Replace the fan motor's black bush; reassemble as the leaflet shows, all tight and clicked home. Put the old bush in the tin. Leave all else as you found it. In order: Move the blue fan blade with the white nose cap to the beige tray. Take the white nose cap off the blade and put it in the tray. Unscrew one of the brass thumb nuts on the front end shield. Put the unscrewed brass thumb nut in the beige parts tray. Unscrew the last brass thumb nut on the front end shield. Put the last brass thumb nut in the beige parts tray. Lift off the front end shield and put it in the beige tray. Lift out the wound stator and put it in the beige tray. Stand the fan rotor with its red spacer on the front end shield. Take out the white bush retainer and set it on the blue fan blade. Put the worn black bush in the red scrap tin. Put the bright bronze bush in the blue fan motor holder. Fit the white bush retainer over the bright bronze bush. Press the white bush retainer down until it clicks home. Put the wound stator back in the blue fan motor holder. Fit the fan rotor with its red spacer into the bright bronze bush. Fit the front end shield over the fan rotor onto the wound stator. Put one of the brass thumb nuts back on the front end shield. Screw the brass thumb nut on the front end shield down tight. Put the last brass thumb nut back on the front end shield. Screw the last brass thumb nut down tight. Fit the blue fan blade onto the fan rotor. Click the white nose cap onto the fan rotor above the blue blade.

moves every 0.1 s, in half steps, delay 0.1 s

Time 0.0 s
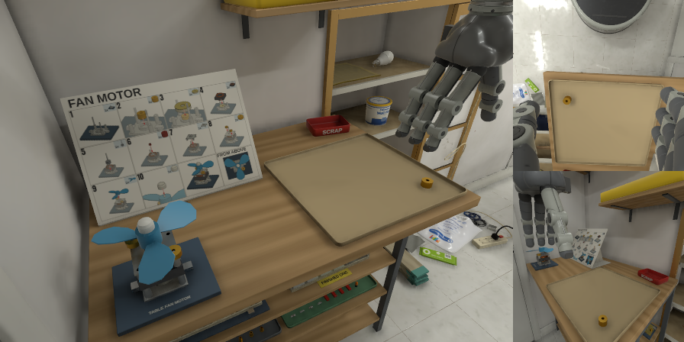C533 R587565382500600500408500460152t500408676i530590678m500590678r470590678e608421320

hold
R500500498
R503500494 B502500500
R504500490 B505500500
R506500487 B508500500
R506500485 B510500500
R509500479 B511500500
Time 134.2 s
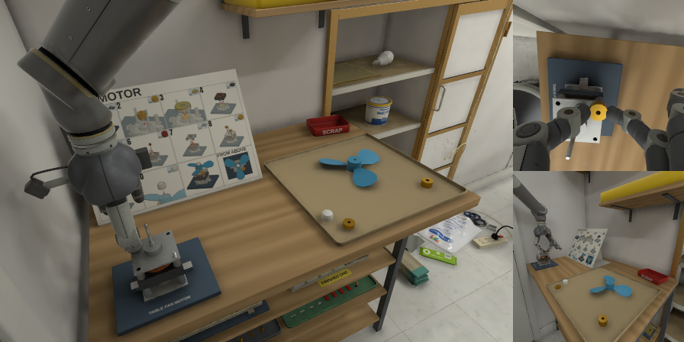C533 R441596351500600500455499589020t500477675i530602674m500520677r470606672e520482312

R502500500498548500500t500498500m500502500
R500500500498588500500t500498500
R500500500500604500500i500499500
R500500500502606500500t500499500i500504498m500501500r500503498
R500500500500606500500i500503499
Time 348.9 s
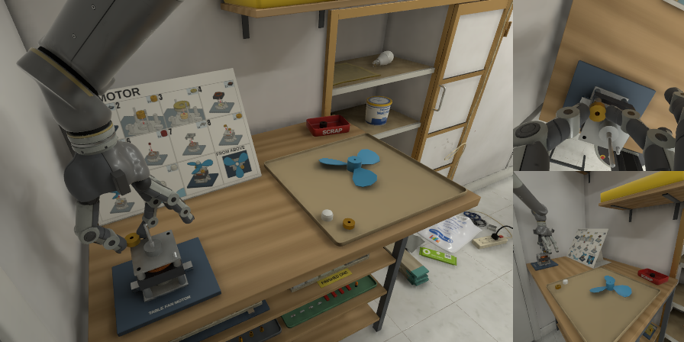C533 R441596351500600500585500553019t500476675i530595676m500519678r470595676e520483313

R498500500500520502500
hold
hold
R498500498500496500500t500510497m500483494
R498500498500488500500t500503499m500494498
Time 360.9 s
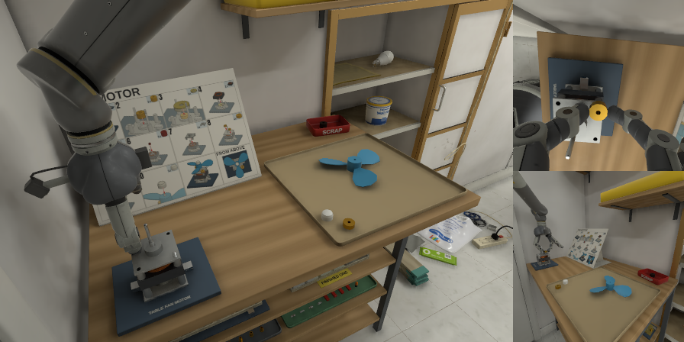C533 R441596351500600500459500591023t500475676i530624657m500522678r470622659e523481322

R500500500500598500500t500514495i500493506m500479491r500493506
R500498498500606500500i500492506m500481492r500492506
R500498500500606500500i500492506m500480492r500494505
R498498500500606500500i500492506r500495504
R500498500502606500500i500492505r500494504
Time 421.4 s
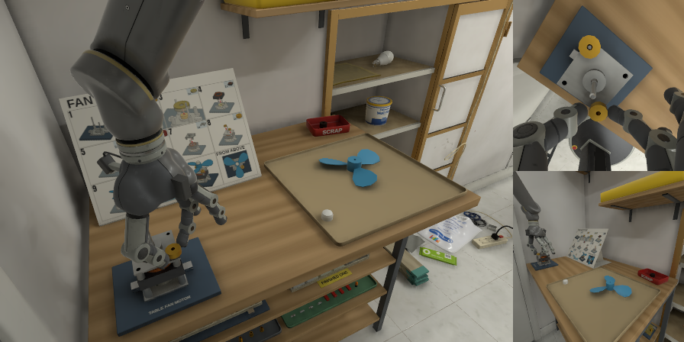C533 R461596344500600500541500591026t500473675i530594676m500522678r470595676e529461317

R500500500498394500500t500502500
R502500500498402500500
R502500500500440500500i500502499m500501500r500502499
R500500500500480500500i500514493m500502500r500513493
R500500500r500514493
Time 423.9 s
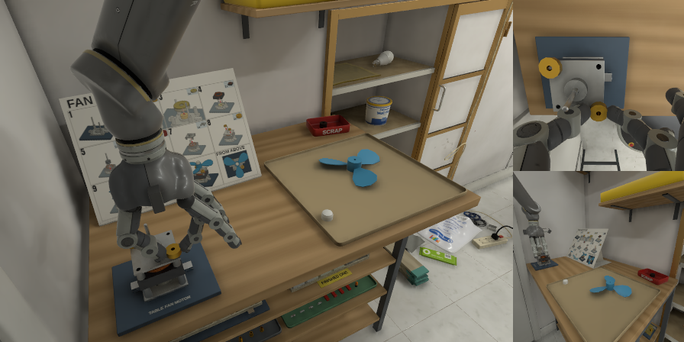C533 R461596344501600500593500537020t500477675i530596675m500520678r470598675e526462310

R500498500500450502500t500498500m500501500r500502499
R500500500500412500500t500497500m500502500
R500500500500396500500m500502499
R500500500500392500500e515498543
R500498500500394500500m500501500
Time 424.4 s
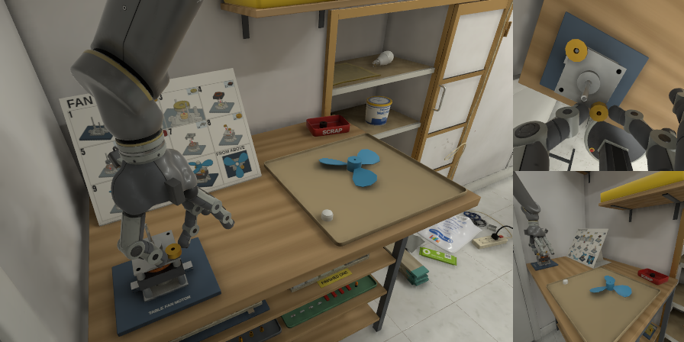C533 R460596343500600500550500587026t500475676i530600674m500524678r470600674e529461318

R500500500500394500500
R500500500500394500500i500509495r500509495
R502500500498402500500t500499500i500515490r500516490
R502500500498440500500i500516490r500516490
Ri500515490r500514490
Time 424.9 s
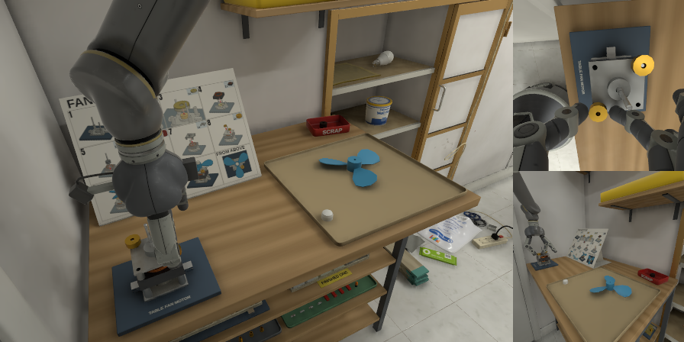C533 R460596344500600500457500590027t500474676i530609669m500525678r470610668e533461326

Rt500499500i500511491r500510492
R500500500500502500500i500507494r500508493
Rt500504500i500505496m500496500
R502500500500502500500t500505500m500495500
R502500498500504500500m500495500
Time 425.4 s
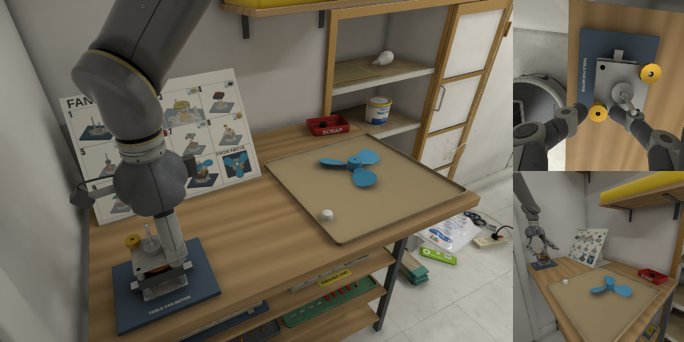C533 R460596344500600500455500589025t500474676i530622659m500523678r470624658e532461326

R502500500500504500500t500501500m500498500
R502500500500510500500t500505498i500498502m500490496r500497503
R500500500500546500500t500510496i500493506m500482493r500493506
R500500500500586500500t500513495m500478491
R500498498500604500500i500492506r500492506
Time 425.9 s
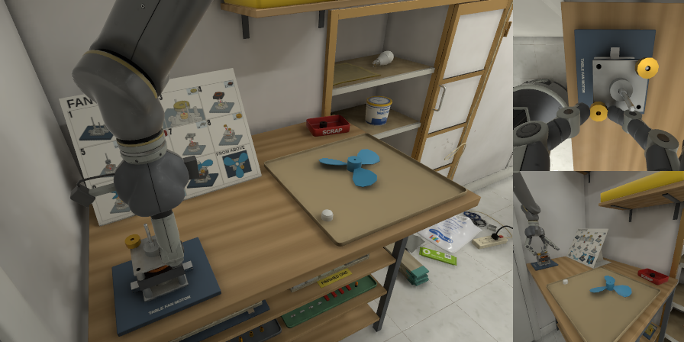C533 R460596344500600500480500598020t500477675i530621660m500521678r470620661e531461323

R500498498500606500500t500514495i500492506m500479491r500492506
R500498498500606500500i500492506r500492506
R500498498500604500500i500492505r500492505e489500470
R500498498500604500500t500513495i500492505r500492505
R500498500500598500500i500492505r500492505
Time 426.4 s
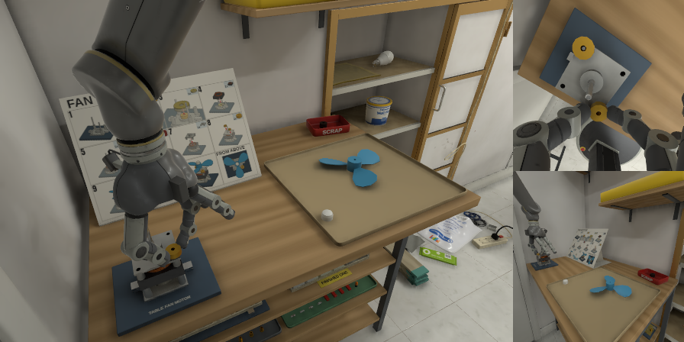C533 R461596344500600500566500575019t500478675i530611668m500520678r470610668e528461315

R500498498500560500500i500492505r500492505
hold
R500498498500502500500
hold
hold
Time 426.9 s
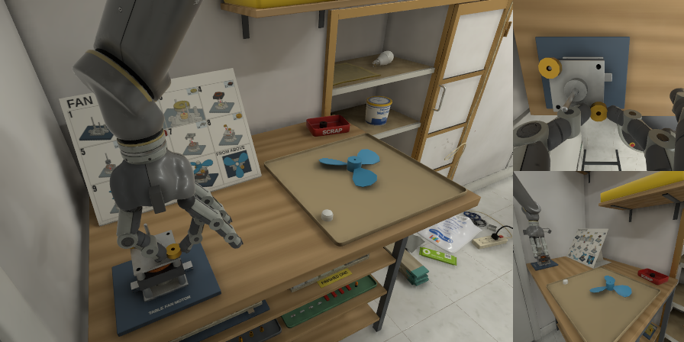C533 R461596344500600500593500536019t500478675i530600674m500520678r470600675e527461310

R500498498500496500500t500510497m500484494
R500498498500488500500t500503499m500494498
R500498498500452500500t500499500m500501500
R500498498500412500500t500498500m500502500
R502498500500394500500t500497500m500502500
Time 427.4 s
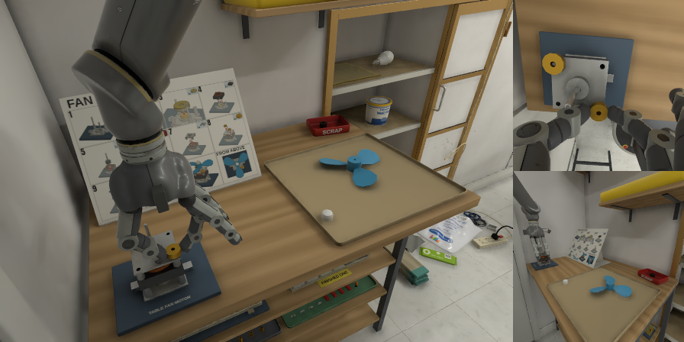C533 R461596343500600500581500559022t500477675i530600675m500522678r470600675e528461313

R500500502500394500500
R500500502500394500500
R500500500500394500500
R500498500498394500500
R502500500498402500500i500508495r500508495e516506541
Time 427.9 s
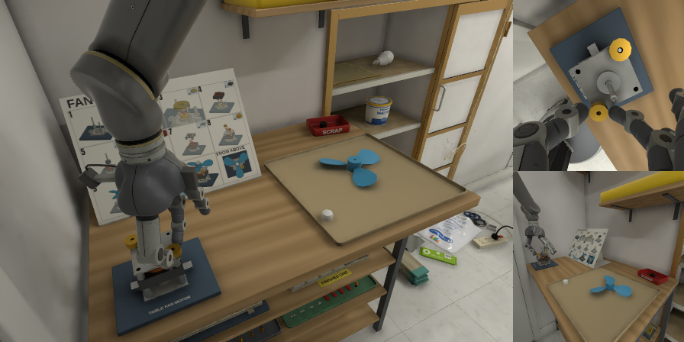C533 R460596343500600500491500600026t500474676i530600675m500524678r470600675e531461323

R502500500500440500500i500509494r500509494
R502500500500480500500t500499500i500514491m500501500r500514491
Ri500515490r500515490
Ri500514490r500514490
Rt500504500i500511491m500496500r500511491
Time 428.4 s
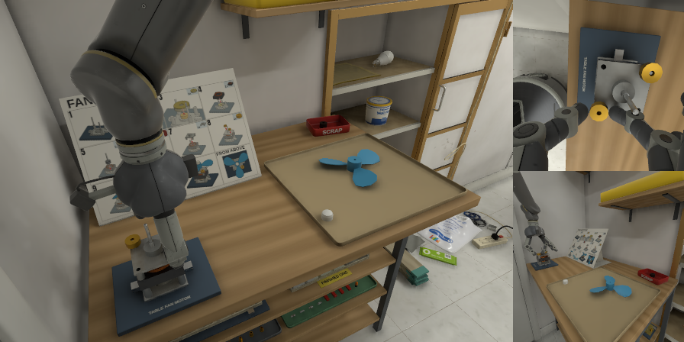C533 R461596343500600500455500589028t500474676i530616664m500525678r470616664e533461326

Rm500495500
R500500500500502500500
Rt500499500m500499500
R500498500500510500500t500505498i500501499m500491497r500501499
R500498500500546500500t500510496i500497502m500483493r500498502
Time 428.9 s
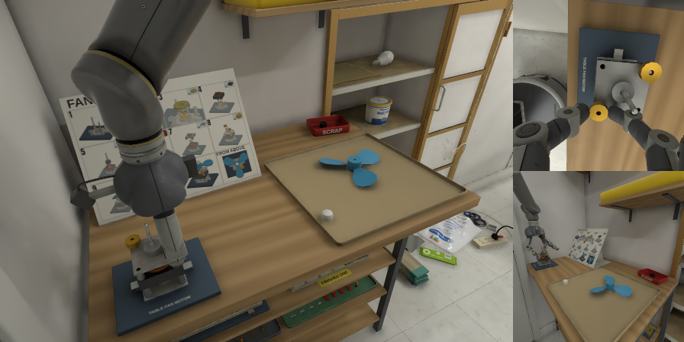C533 R461596343500600500457500590023t500475676i530622659m500522678r470622660e532461326

R500500500500586500500t500514495i500493505m500478491r500494505
R500500498500604500500i500492506m500480492r500492506
R500498498500606500500t500514495i500494504m500479492r500491507
R500498498500606500500i500498502r500493505
R500498500500606500500r500493505
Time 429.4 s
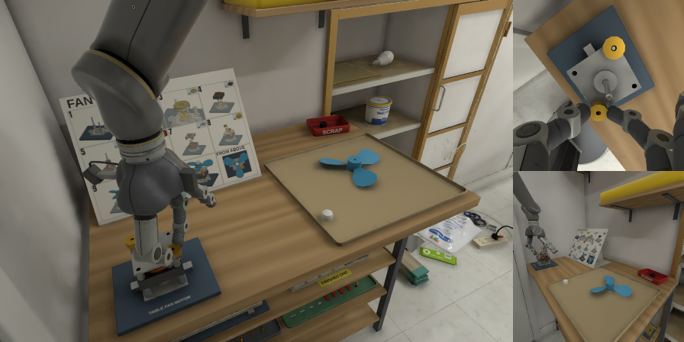C533 R461596344500600500540500592020t500477675i530607671m500520678r470613667e529461317

R500498500502604500500i500502499r500496502
R500498498502596500500r500497502
R500498498500560500500
R500498500500520500500r500495503
Rr500497502
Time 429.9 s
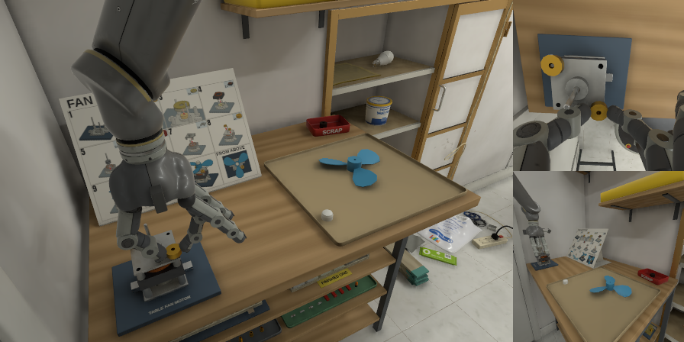C533 R461596344500600500593500537020t500478675i530607671m500521678r470607671e526461310

hold
Rr500499500
hold
Rt500506498i500501500m500489496r500501500
R500498498500498500500t500501500m500499500
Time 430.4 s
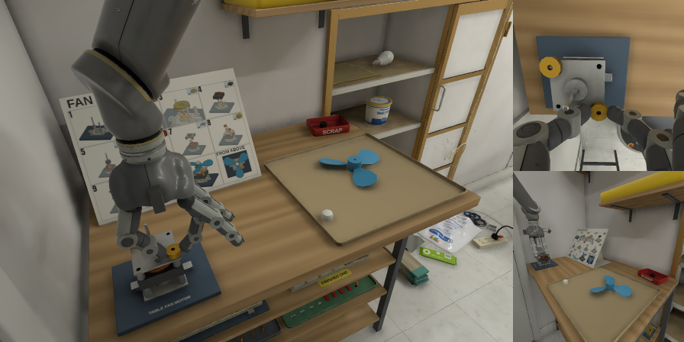C533 R461596344500600500593500538020t500478675i530607671m500521678r470604672e526461310

R500498498500474500500t500498500m500501500r500501500
R500500500500430500500t500497500i500501500m500502500e511496532
R502500502500402500500i500498502
R500500502500394500500
R500500500500394500500i500499501
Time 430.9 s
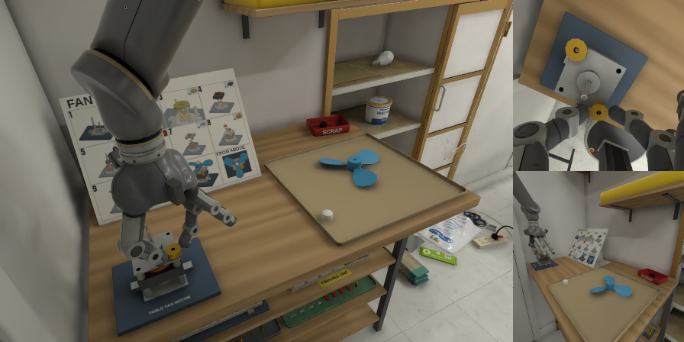C533 R461596343500600500549500587025t500475675i530607671m500524678r470605672e529460317

R500498500500394500500i500505497m500501500r500504497
R502498500498394500500
R502500500498394500500r500504497
R500500500500420500500i500507495r500507495
R500500500500462500500t500499500i500511492r500510492
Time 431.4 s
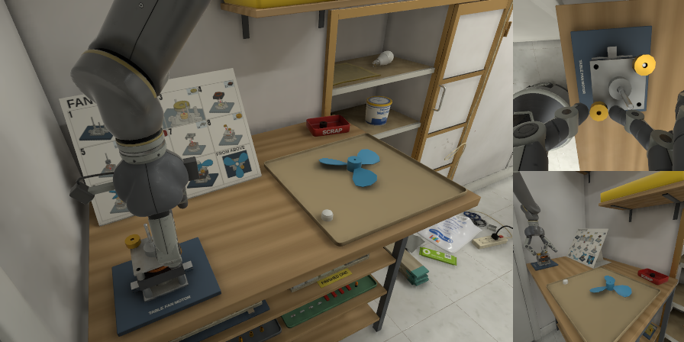C533 R460596343500600500458500591027t500474675i530610669m500524678r470609669e532461325

Rr500512491
Ri500509492r500511492
Ri500508493r500508494
Rt500504501i500507493m500495500r500504496
R502500502500502500500
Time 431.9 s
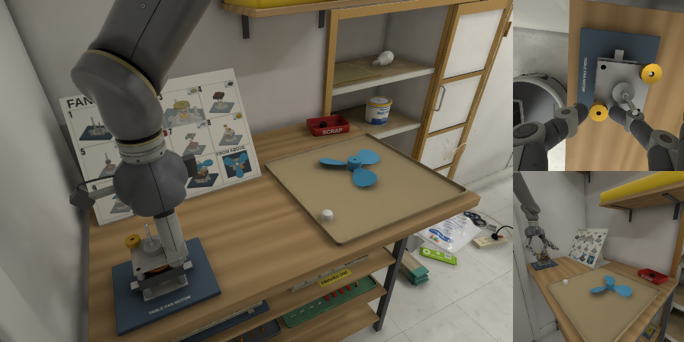C533 R460596343500600500454500589026t500474675i530619662m500524678r470623658e533461326

Rm500495500
R502500500500504500500t500502499m500496498r500501499
R502502500500528500500t500507497i500502498m500488496r500496504
R502502500500568500500t500512495i500498501m500481492r500493506
R500500500500596500500t500513494i500495504m500479491
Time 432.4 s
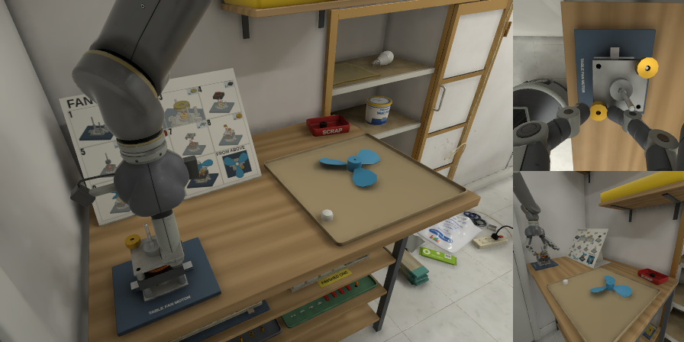C533 R461596344500600500479500598020t500477676i530617663m500520678r470622660e532461324

R500500500500606500500t500514495i500494504m500478491r500492506
R500498500500606500500i500496503r500492506
R500498500500606500500i500498502m500479492r500492506e491500470
R500500500500604500500r500492505
R500498500500604500500r500492505
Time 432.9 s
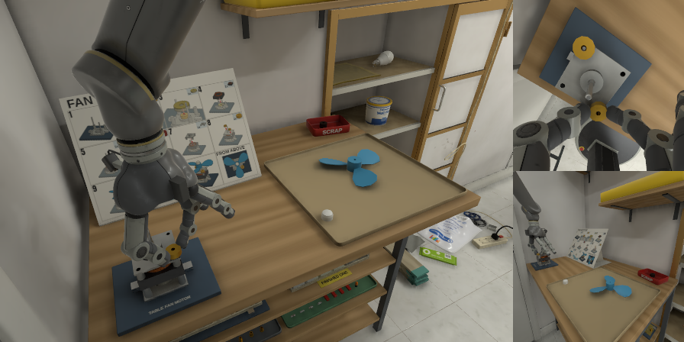C533 R461596344500600499572500569019t500477675i530608670m500520677r470610668e528461315

R500498500502582500500i500498501r500492505
R500500500502538500500i500496502r500492505
Rr500493504
Ri500496502
Ri500495503
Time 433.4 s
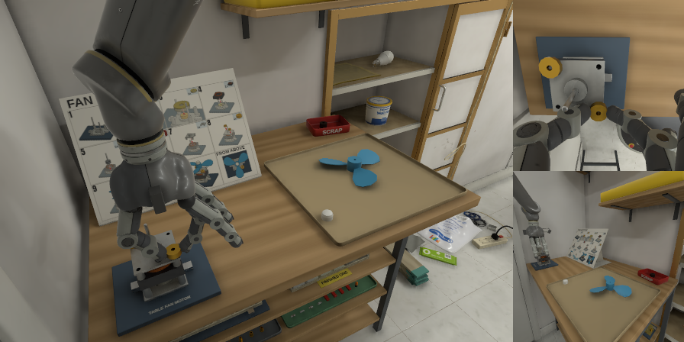C533 R461596344500600500593500538019t500478675i530604672m500520678r470599675e527461310

Rt500507498i500498501m500489496r500500499
R500498500500498500500t500499500i500502499m500499500r500502499
R500498500500474500500t500498500m500501500
R500500500500430500500t500497500m500502500
R502500500500402500500m500502500
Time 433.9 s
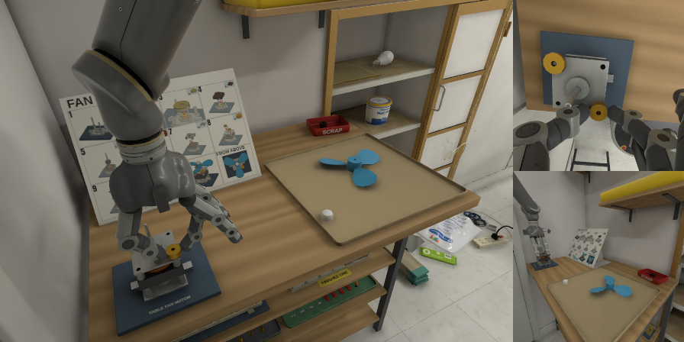C533 R461596344500600500580500560024t500475676i530605672m500523678r470601674e528461313

R500500500500394500500
R500500500498394500500
R500500500498394500500i500506496m500501500r500506496
R502500500500394500500i500507495r500509495
R502500500500394500500t500499500i500513491m500501500r500515490
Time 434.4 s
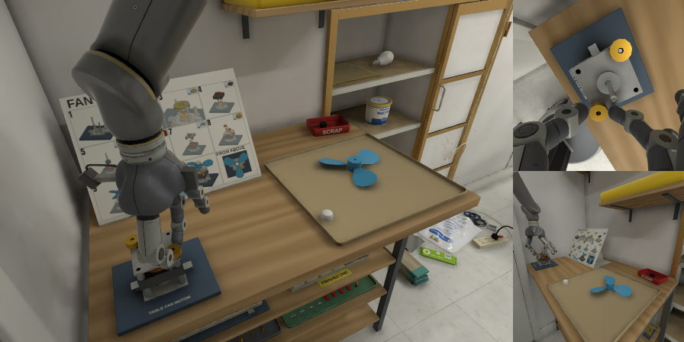C533 R461596344500600500490500599026t500474676i530609669m500524678r470605671e531461322

R500498500500418500500i500513491r500515489e513504534
R500498500500464500500i500511491r500512491
Ri500507494r500509493
Ri500505496r500506495
Ri500505496
